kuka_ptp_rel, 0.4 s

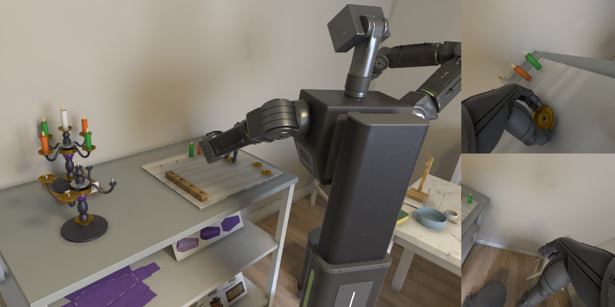R joints -9 128 15 119 99 -46 46, 482 -301 1184, 0 0 -100, 100 0 0, 81, tips 13 -10 103, 18 89 104, 3 90 105, -11 90 102, -24 88 86. L joints 47 29 -61 80 19 -72 69, 614 182 841, 0 1 -100, -94 -35 0, 39, tips 13 -12 104, 20 -64 105, 6 -63 105, -8 -34 52, -17 -33 47. Torso joints 769. Base. Camera -803 594 1543, 87 -25 -42, -24 -97 9

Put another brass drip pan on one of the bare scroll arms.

R: PTP_REL {A1 0.21, A2 -0.02, A3 -0.03, A4 0.14, A5 0.01, A6 -0.09, A7 0.06}
L: PTP_REL {A1 1.32, A2 9.99, A3 0.90, A4 14.46, A5 5.78, A6 -5.86, A7 -0.34}
L: GRIP(24.1)
L: SET_ring({ring_x 0.1, ring_y 0.1, ring_z -1.6})
L: SET_little({little_x -0.5, little_y 0.0, little_z -2.4})
